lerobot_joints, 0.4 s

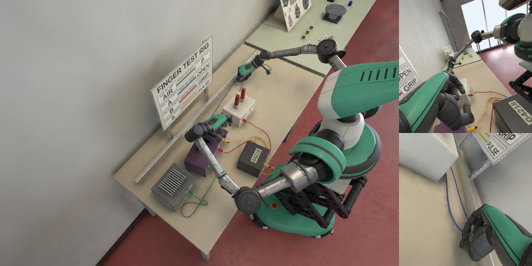R joints 109 39 -127 65 -22 32 101, 676 -209 18, 22 5 -98, 47 87 15, 0, tips 17 39 107, 19 51 108, 7 45 63, -10 43 56, -22 42 51. L joints 64 66 -32 90 -44 96 138, 436 261 242, -31 -40 -86, -22 91 -35, 11, tips 17 -28 106, 17 -66 108, 7 -44 74, -10 -40 66, -21 -39 60. Torso joints 194. Base. Camera 108 786 1185, 38 -38 -85, -76 -65 -5
{"right_j1.pos": 109.2, "right_j2.pos": 39.3, "right_j3.pos": -127.3, "right_j4.pos": 65.0, "right_j5.pos": -21.9, "right_j6.pos": 32.1, "right_j7.pos": 101.0, "right_grip.pos": 0, "right_thumb_x.pos": 17.4, "right_thumb_y.pos": 39.5, "right_thumb_z.pos": 107.3, "right_index_x.pos": 19.1, "right_index_y.pos": 51.1, "right_index_z.pos": 108.1, "right_middle_x.pos": 6.7, "right_middle_y.pos": 44.9, "right_middle_z.pos": 62.5, "right_ring_x.pos": -9.8, "right_ring_y.pos": 42.5, "right_ring_z.pos": 56.0, "right_little_x.pos": -21.8, "right_little_y.pos": 41.7, "right_little_z.pos": 50.5, "left_j1.pos": 63.6, "left_j2.pos": 66.0, "left_j3.pos": -31.8, "left_j4.pos": 90.4, "left_j5.pos": -43.9, "left_j6.pos": 95.7, "left_j7.pos": 137.9, "left_grip.pos": 12, "left_thumb_x.pos": 17.0, "left_thumb_y.pos": -28.2, "left_thumb_z.pos": 105.9, "left_index_x.pos": 17.3, "left_index_y.pos": -65.7, "left_index_z.pos": 108.2, "left_middle_x.pos": 6.6, "left_middle_y.pos": -43.7, "left_middle_z.pos": 74.3, "left_ring_x.pos": -9.8, "left_ring_y.pos": -40.3, "left_ring_z.pos": 66.1, "left_little_x.pos": -21.4, "left_little_y.pos": -39.0, "left_little_z.pos": 59.6, "t1.pos": 194.4, "forward.pos": 0.0, "left.pos": 0.0, "turn_left.pos": 0.0}

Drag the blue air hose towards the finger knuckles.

{"right_j1.pos": 108.6, "right_j2.pos": 44.6, "right_j3.pos": -126.7, "right_j4.pos": 60.9, "right_j5.pos": -23.6, "right_j6.pos": 35.1, "right_j7.pos": 95.7, "right_grip.pos": 1, "right_thumb_x.pos": 18.7, "right_thumb_y.pos": 51.3, "right_thumb_z.pos": 99.7, "right_index_x.pos": 21.6, "right_index_y.pos": 40.5, "right_index_z.pos": 100.7, "right_middle_x.pos": 6.7, "right_middle_y.pos": 44.7, "right_middle_z.pos": 63.1, "right_ring_x.pos": -9.9, "right_ring_y.pos": 42.7, "right_ring_z.pos": 56.0, "right_little_x.pos": -21.4, "right_little_y.pos": 41.8, "right_little_z.pos": 50.4, "left_j1.pos": 63.6, "left_j2.pos": 65.9, "left_j3.pos": -31.8, "left_j4.pos": 90.4, "left_j5.pos": -44.0, "left_j6.pos": 95.7, "left_j7.pos": 137.9, "left_grip.pos": 12, "left_thumb_x.pos": 16.9, "left_thumb_y.pos": -28.2, "left_thumb_z.pos": 105.9, "left_index_x.pos": 16.8, "left_index_y.pos": -66.1, "left_index_z.pos": 108.1, "left_middle_x.pos": 6.6, "left_middle_y.pos": -43.8, "left_middle_z.pos": 73.5, "left_ring_x.pos": -9.9, "left_ring_y.pos": -40.5, "left_ring_z.pos": 65.5, "left_little_x.pos": -21.0, "left_little_y.pos": -39.1, "left_little_z.pos": 58.8, "t1.pos": 194.9, "forward.pos": 0.0, "left.pos": 0.0, "turn_left.pos": 0.0}
